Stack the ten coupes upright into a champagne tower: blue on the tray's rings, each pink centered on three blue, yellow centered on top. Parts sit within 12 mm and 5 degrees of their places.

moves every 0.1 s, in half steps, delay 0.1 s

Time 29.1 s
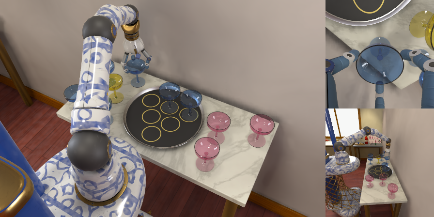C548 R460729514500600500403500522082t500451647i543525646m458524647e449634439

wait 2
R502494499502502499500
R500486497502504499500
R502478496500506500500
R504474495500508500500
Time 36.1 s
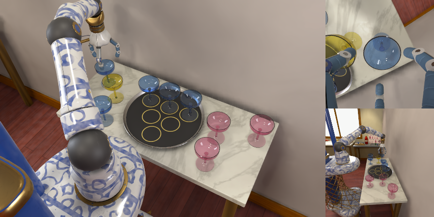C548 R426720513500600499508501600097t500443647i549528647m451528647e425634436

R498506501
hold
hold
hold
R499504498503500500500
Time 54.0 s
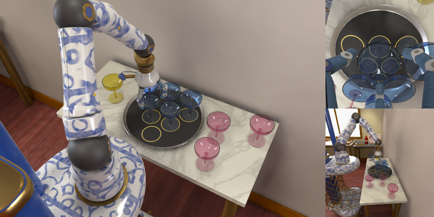C548 R477722461500600500545500589092t500446646i547527646m453527646e442602412

R456458509500498500500
R431478512500494500500e464492480
R413492514498490501500
R402498517498486501500
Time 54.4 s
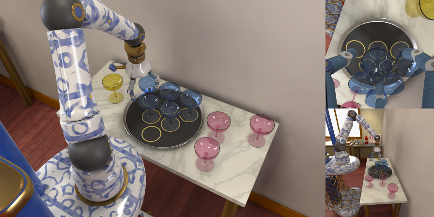C548 R465714463500600500542500591092t500446646i547527646m453527646e435599407

R399500517500484500500
R397500517500484500500
R399500517500486500500
R401502518500486500500
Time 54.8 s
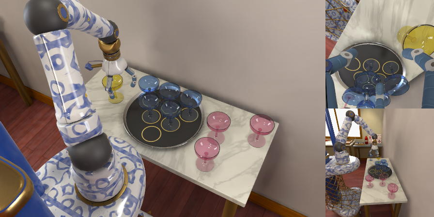C548 R442714466500600500532500595092t500446646i547527646m453527646e427600405

R399502517501486502500
R398502518501484502500e457516500
R399502517500484500500
R399504517498486501500
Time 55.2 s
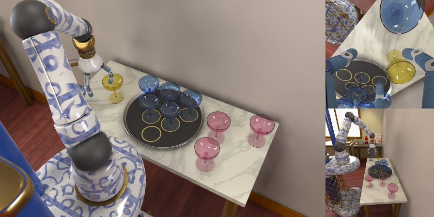C548 R420715470501600500521500598092t500446646i547527646m453527646e418604405

R414510516500486503500
R431518512501486502500
R453528508501488502500
R477532503501492502500
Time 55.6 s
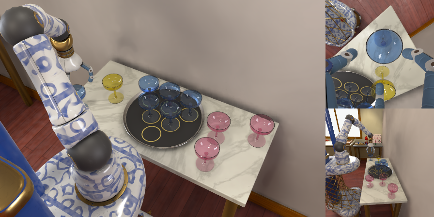C548 R403717473500600499511501599092t500446646i547527646m453527646e412607407

R493520500501496502500
R498504501500498500500
hold
hold
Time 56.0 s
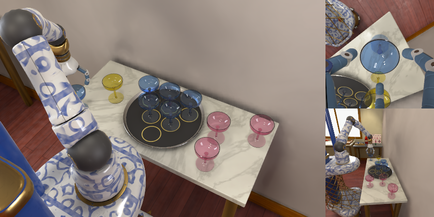C548 R400721473500600500507500600092t500446646i547527646m453527646e410610409

R500514497501500502500t500498500i502501500m498501500
R500526497t500497500i503502500m497501500
R499528498
R500526500
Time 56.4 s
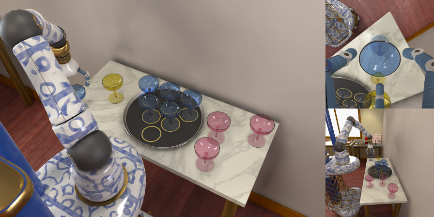C548 R400724473500600500507500600095t500445646i548528646m452528646e410611410

R502520499
R502512499
R500504500
hold
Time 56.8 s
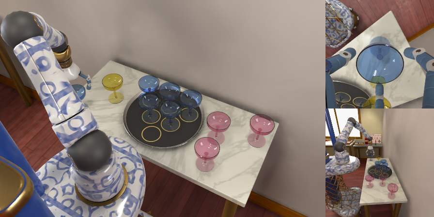C548 R400729473500600500507500600097t500443646i550529646m451528646e409613412

hold
Rt500504500i497498500m503499500
Rt500506500i495497500m505498500
R500500500
Rt500503500i495497500m505497500
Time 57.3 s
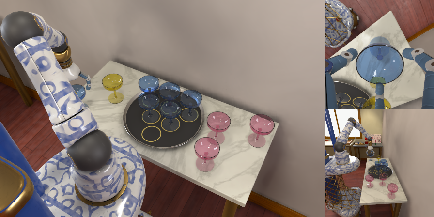C548 R400729473500600500507500600089t500448646i546526646m455526646e409613412

Rt500504500i495497500m505497500
Rt500504500i495497500
Rt500500501i499500500m504497500
Rt500502500i497498500m503498500
Rt500507499i492495499m508495499
Rt500512498i486492498m513493498
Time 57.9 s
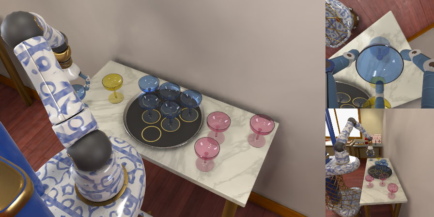C548 R400729473500600500507500600080t500452646i542524646m459524646e409613412

Rt500512498i484491497m515492497
Ri485491498
hold
Rm514492498
hold
R502496499
R504480495500498500500
R510464490500494500500
